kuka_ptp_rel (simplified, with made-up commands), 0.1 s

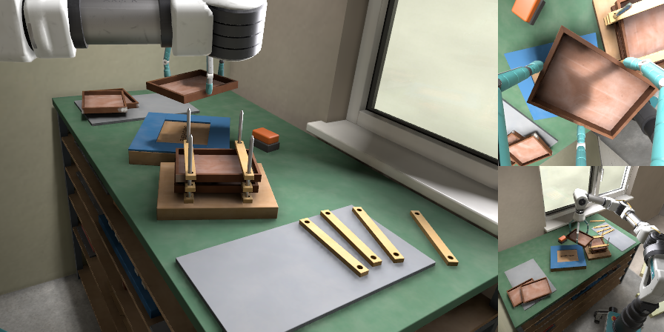R joints 97 61 -74 91 -90 107 48, 543 -327 1016, 2 -1 -100, -95 30 -2, 142, tips 0 -71 200, 69 40 200, -70 41 200. Torso joints 299. Base. Camera -362 -807 1290, 84 31 -44, 38 -92 8

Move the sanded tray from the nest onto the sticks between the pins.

PTP_REL {A1 -0.25, A2 2.66, A3 0.37, A4 1.46, A5 0.54, A6 0.17, A7 3.05}
GRIP(126.6)
SET_thumb({thumb_x 0.0, thumb_y -1.2, thumb_z 0.1})
SET_index({index_x -0.5, index_y 1.1, index_z 0.7})
